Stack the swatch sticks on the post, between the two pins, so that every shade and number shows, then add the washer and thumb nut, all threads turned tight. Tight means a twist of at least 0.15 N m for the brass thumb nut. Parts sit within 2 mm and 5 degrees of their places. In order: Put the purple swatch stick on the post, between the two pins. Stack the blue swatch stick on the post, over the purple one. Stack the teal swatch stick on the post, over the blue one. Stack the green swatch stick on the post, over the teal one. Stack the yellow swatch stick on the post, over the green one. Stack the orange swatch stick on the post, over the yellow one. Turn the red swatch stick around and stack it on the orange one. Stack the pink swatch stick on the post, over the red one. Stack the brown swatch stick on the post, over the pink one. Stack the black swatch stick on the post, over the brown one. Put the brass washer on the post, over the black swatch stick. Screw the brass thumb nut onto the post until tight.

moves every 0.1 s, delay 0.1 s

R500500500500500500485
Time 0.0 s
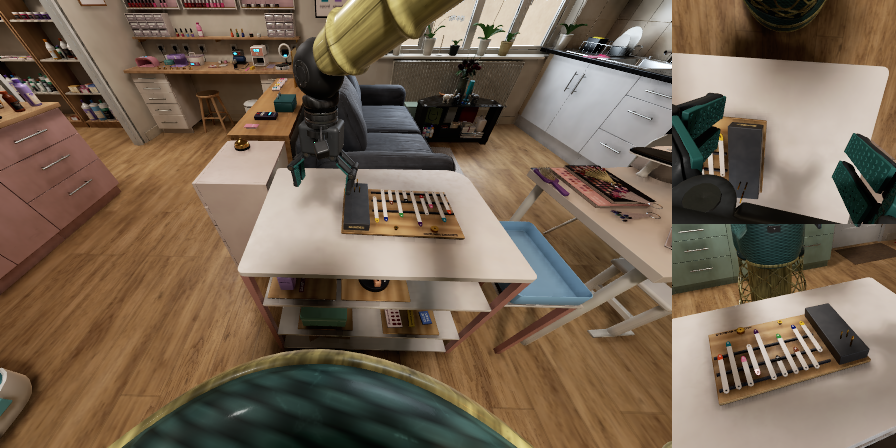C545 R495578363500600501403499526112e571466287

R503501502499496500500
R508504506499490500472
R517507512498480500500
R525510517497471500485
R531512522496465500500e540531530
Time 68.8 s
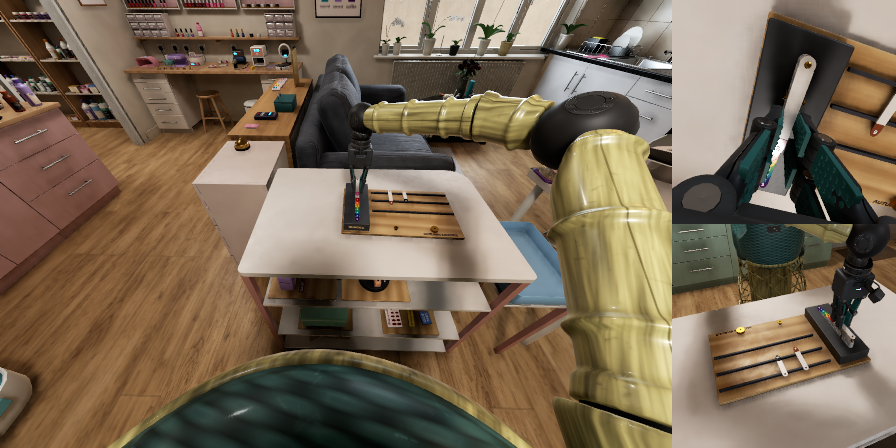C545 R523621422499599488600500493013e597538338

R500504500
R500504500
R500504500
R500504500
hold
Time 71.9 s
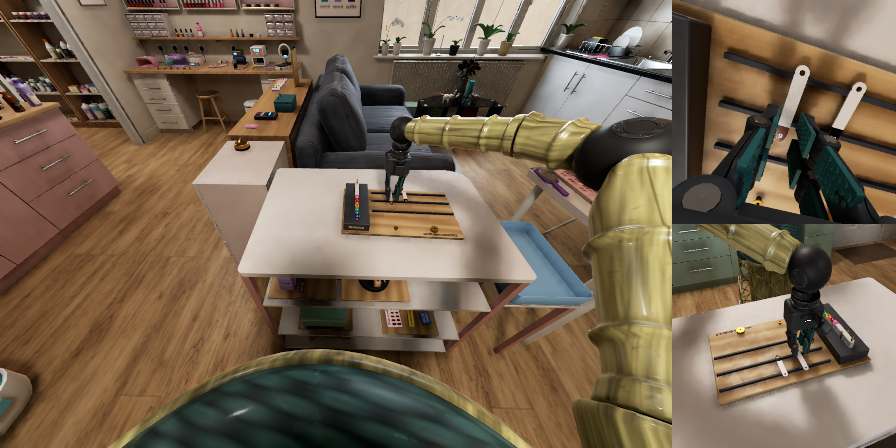C545 R557631425499599488600500493020e617545331

R500508493
R500507497
R499505499
R499503500
hold
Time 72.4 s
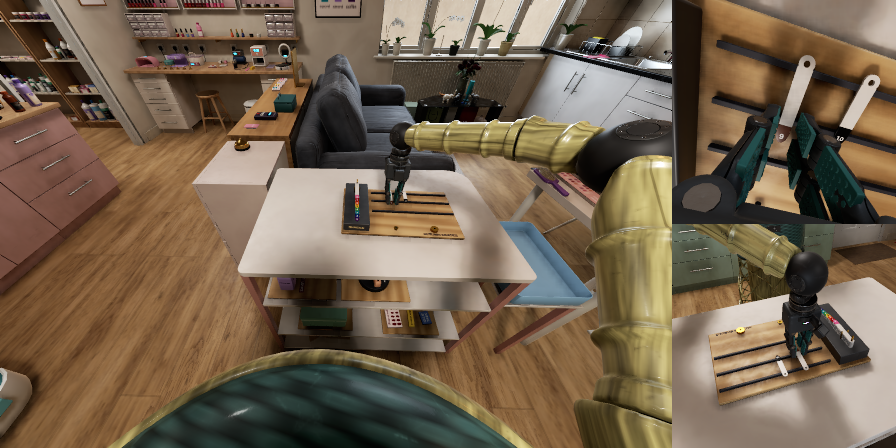C545 R557634423499599488600500493020e618545331

R500500500500500500490
hold
hold
hold
R498494500500500500493
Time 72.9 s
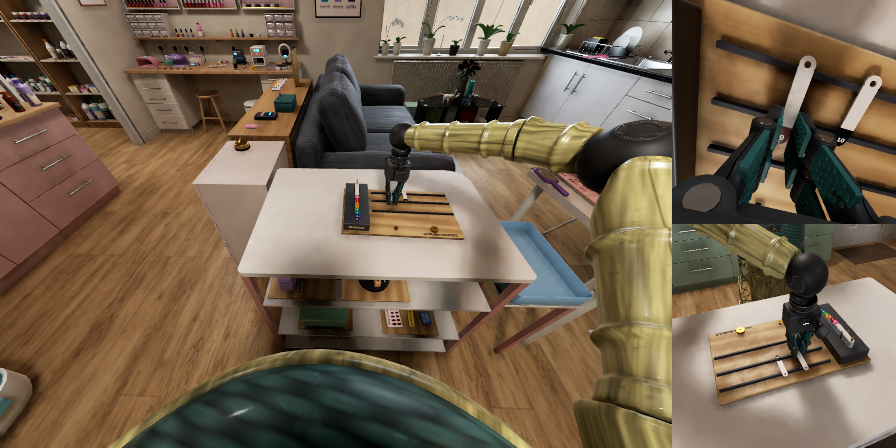C545 R557635423499599488600500493014e618545331

R496483500
R486475499e494489500
R470473498e486489504
R458476498e477488508
R453477498e472487509
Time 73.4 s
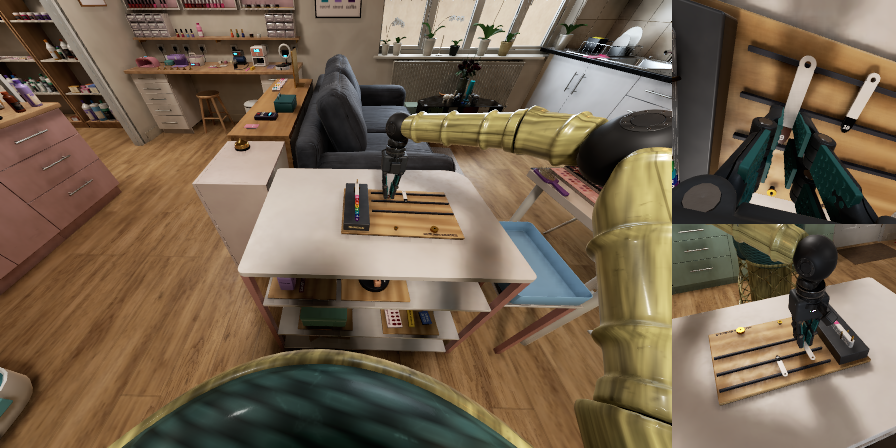C545 R548624422499599488600500493013e612540332

R454479498e472489509
R457484499e473493509
R464494500e477498509
R473503501e482503508
R484506501
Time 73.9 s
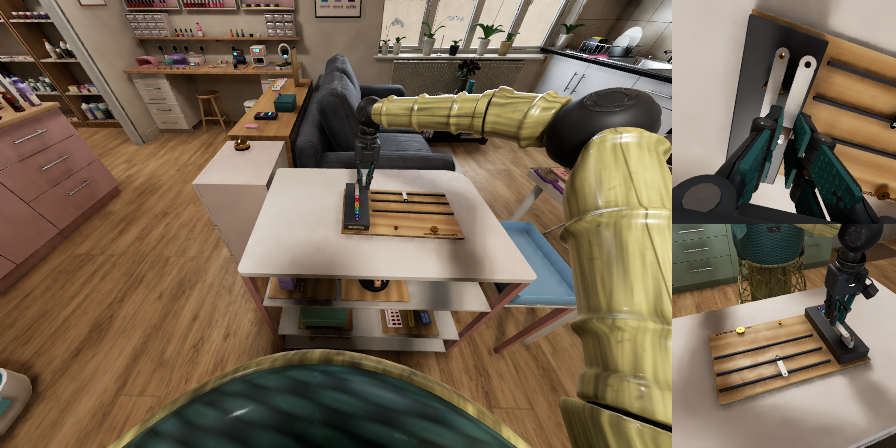C545 R526617422500599488600500493013e599537337

R494504500
hold
hold
hold
hold
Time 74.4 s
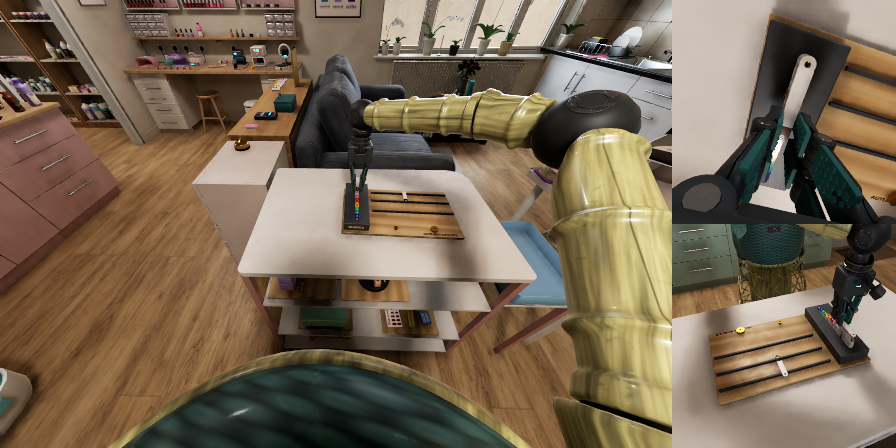C545 R523618422499599488600500493013e598537338

R500501500
R500502499
R500503499
R500503500
R500504500
R500504500
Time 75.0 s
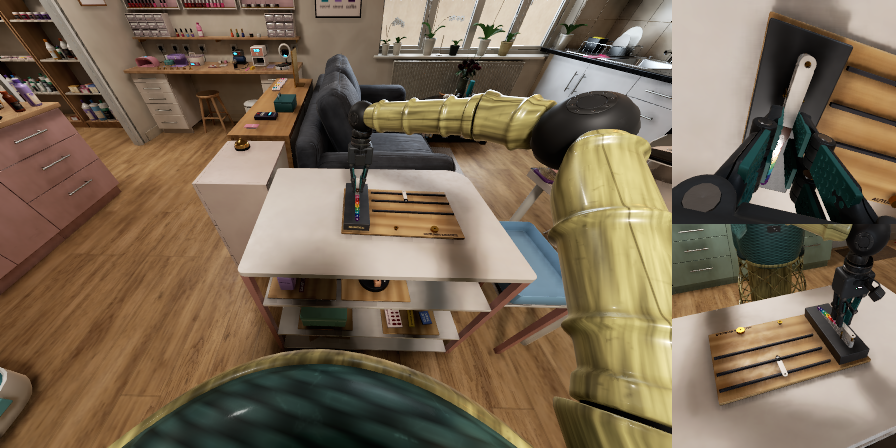C545 R523619422499599488600500493013e598538338

R500504500
R499504500
R499505499
R500505499
R500503500
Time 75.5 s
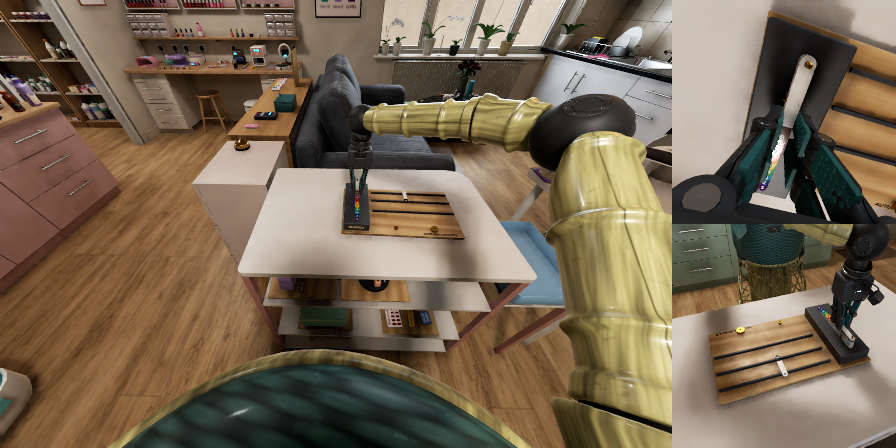C545 R523622422499599488600500493013e598539338

R500502500
hold
hold
hold
R500500500500500500510
R500500500500500500507
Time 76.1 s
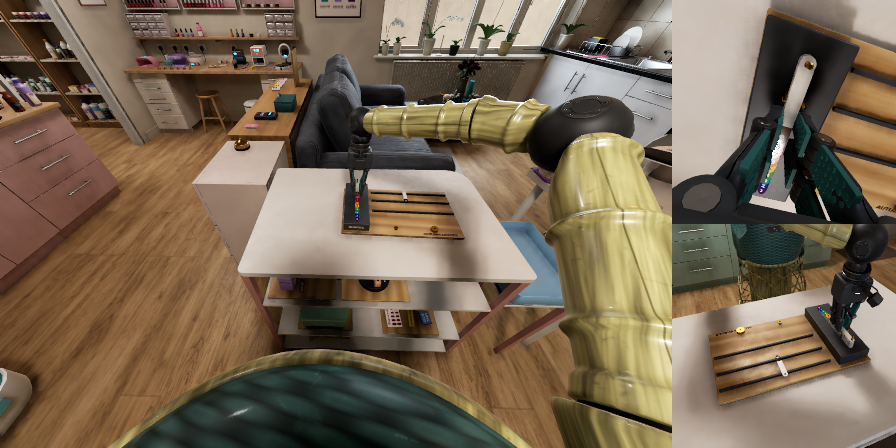C545 R523623422499599488600500493013e598539338

hold
hold
R502497500
R508490500
R520488501
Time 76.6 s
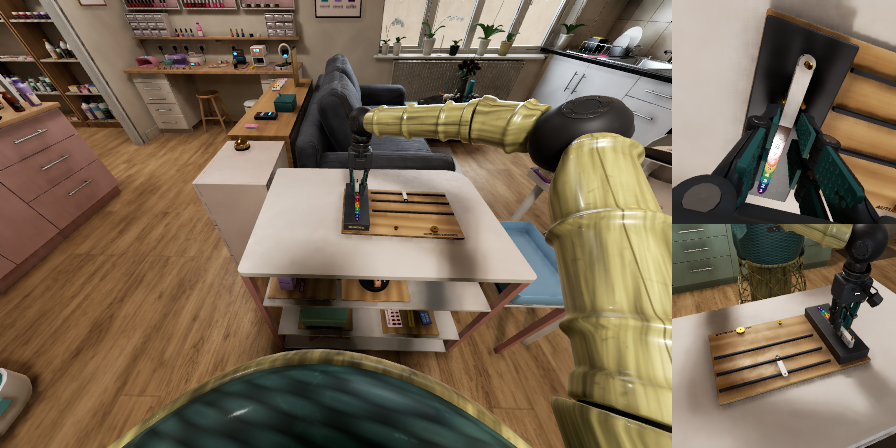C545 R524622422499599488600500493020e599538338

R535495502e522500492
R546504502e530506490
R551508503e531507489
R551506503e529505488
R551506503e527505488
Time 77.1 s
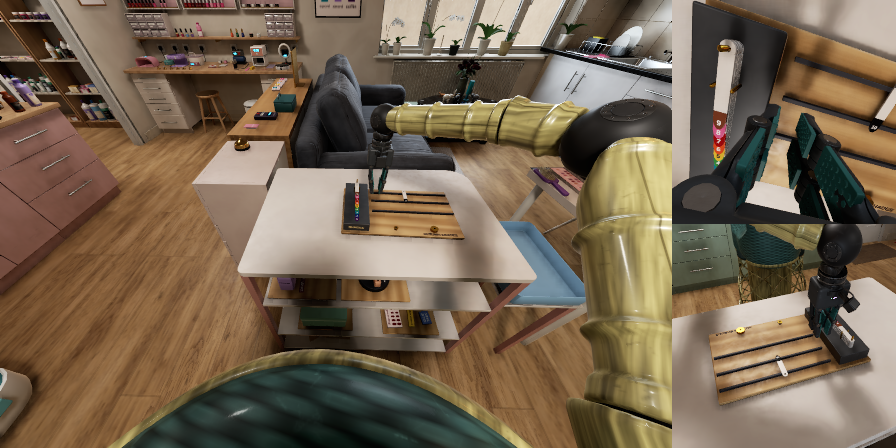C545 R546622423499599488600500493020e613540332

R551507503e525505488
R549508503e523506489
R540511502e519508491
R524517500
R509517500
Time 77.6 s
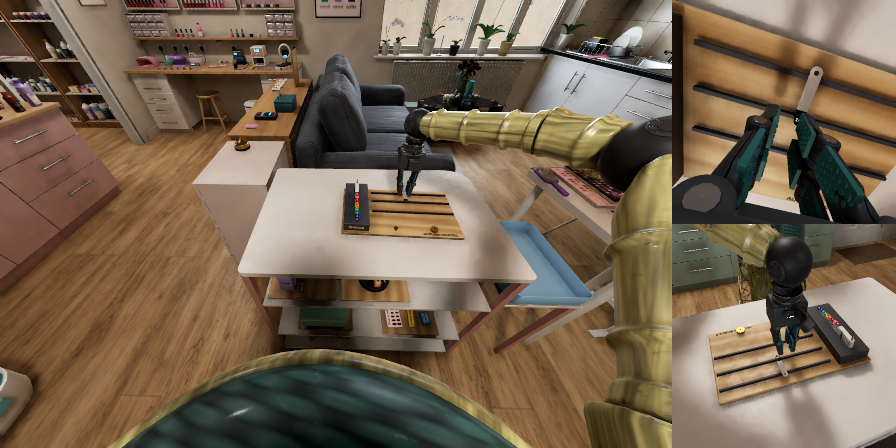C545 R571627424499599488600500493020e624544327

hold
hold
hold
R500500500
hold
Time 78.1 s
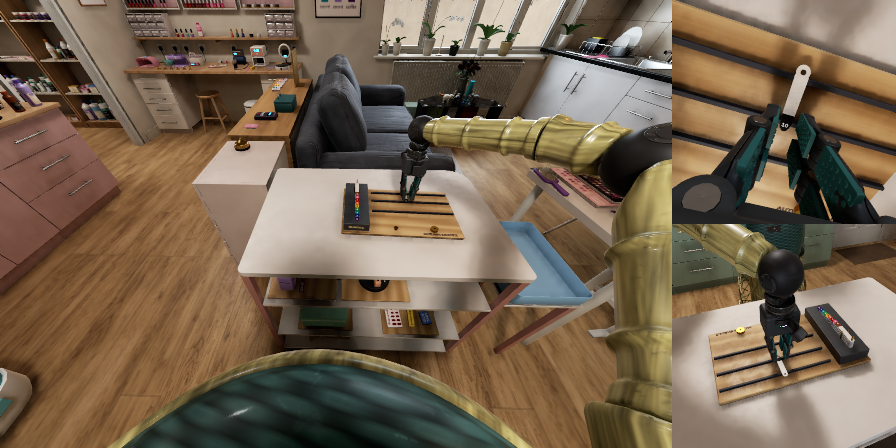C545 R572630424499599488600500493020e624545327

R500500499
R500503496
R500507493
R499508494
R499507497
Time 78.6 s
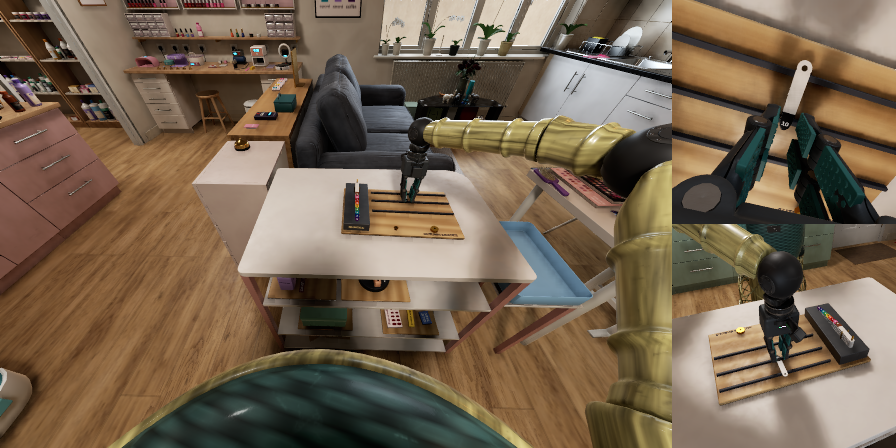C545 R572632422499599488600500493020e626545326

R500505499
R500503500
R500502500
hold
R500500500500500500490
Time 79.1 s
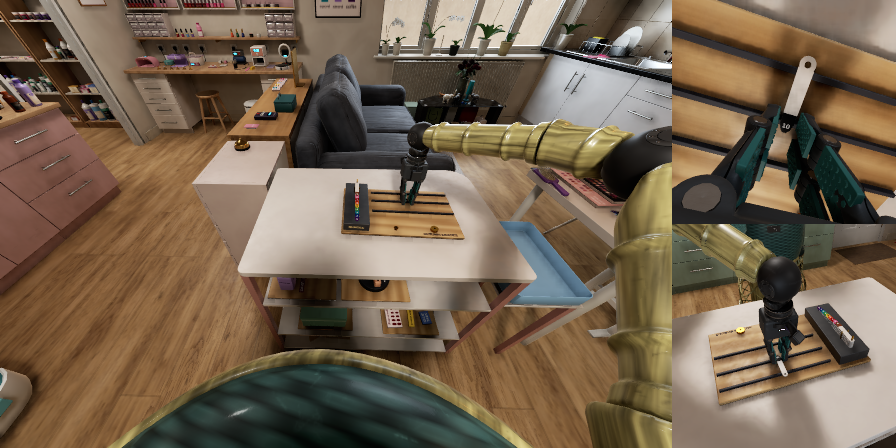C545 R572635422499599488600500493020e626546326

hold
hold
hold
R499499500500500500493
R498491500
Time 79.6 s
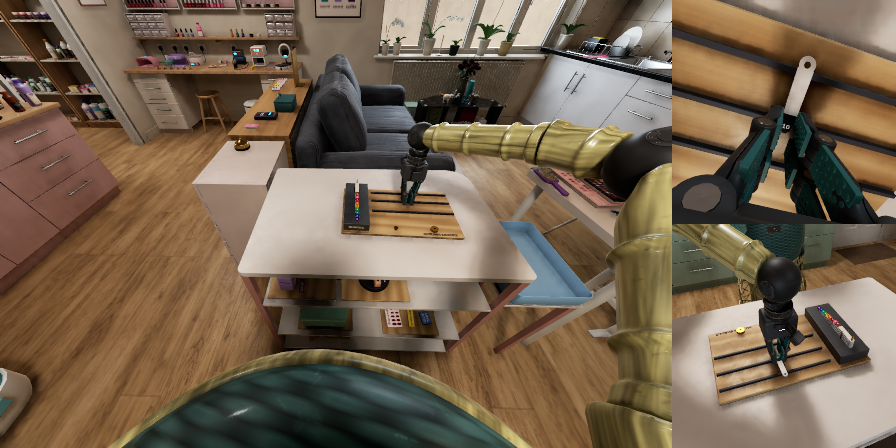C545 R572635422499599488600500493014e626546326

R495483500
R483479499e493491502
R470480499e487492506
R461483500e480492510
R456485499e476492512
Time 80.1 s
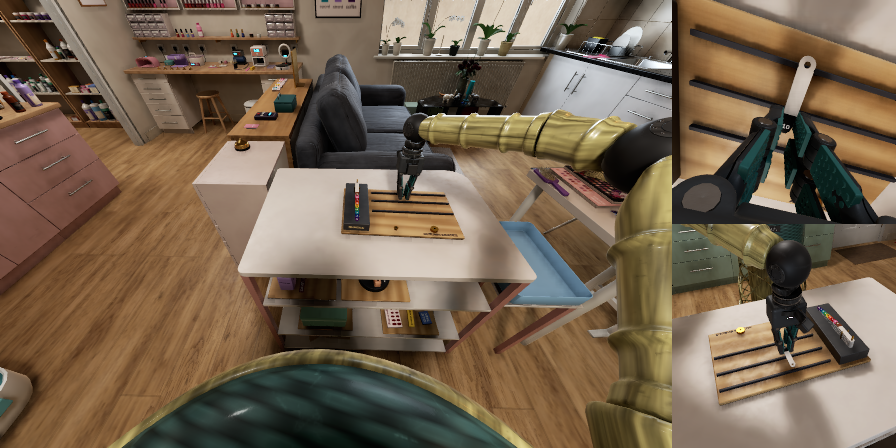C545 R563626422499599488600500493013e620541328

R454486499e475492511
R454486499e474492511
R455486499e474492510
R457487499e474494510
R461491500e475497510
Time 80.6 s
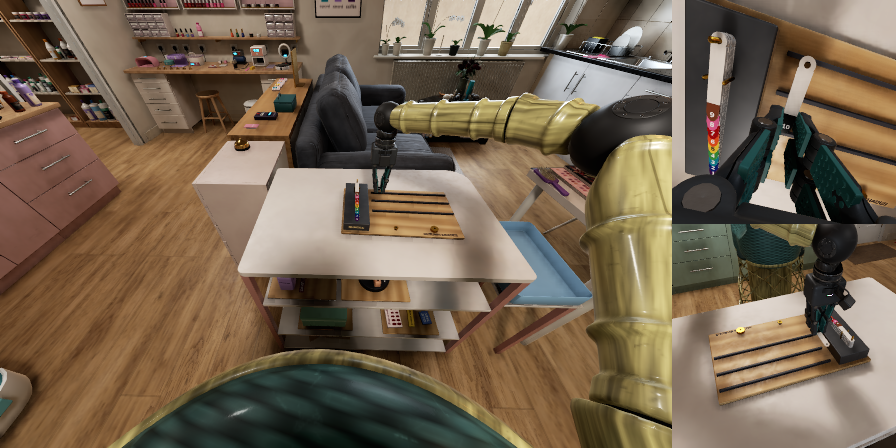C545 R538618422499599488600500493013e606537334

R465495501e477499509
R473501501e482502508
R482507500
R491506500
hold
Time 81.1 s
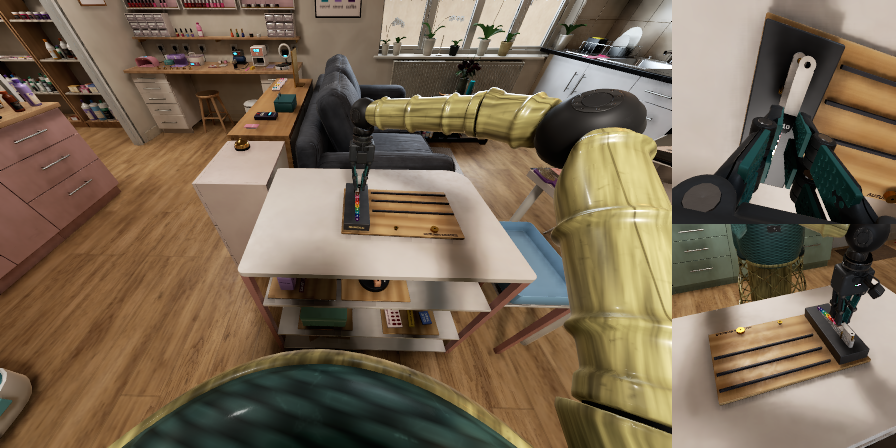C545 R523618422499599488600500493013e598537338

R500499500
hold
hold
R500501500
R500502500
R500503500
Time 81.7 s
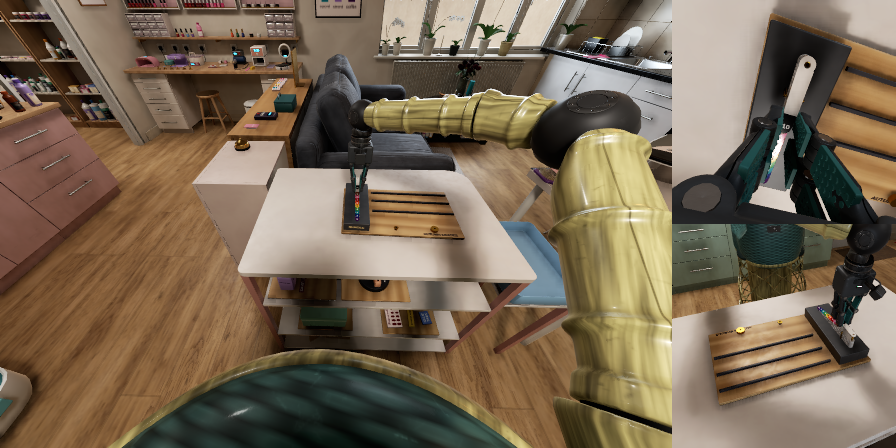C545 R523619422499599488600500493013e598538338

R500503500
R500503499
R500503499
R500503500
R500504500
